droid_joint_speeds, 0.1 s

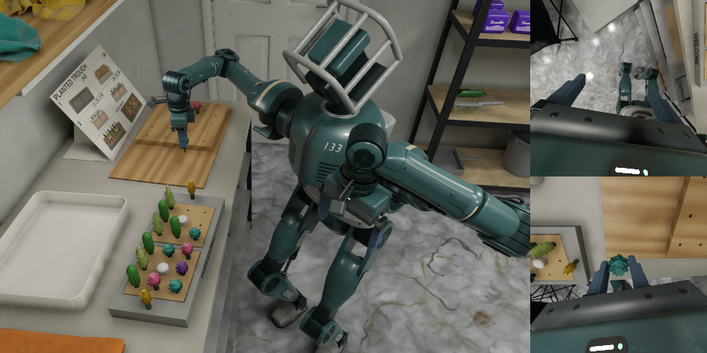R joints 83 105 -67 129 -78 102 -116, 261 -424 171, 0 -1 -100, -62 -78 0, 34. L joints 139 59 -96 112 -52 113 -121, 319 260 352, 0 0 -100, 0 -100 0, 110. Torso joints 364. Base. Camera 812 531 960, -52 -54 -66, -73 68 2

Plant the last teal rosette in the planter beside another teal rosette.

[-0.05, -0.83, 0.19, 0.11, 0.02, 0.15, 0.42, 1.00, 0.00, 0.00, 0.00, 0.00, 0.00, 0.00, 0.00, 0.00, 0.000, 0.000, 0.000, 0.00]
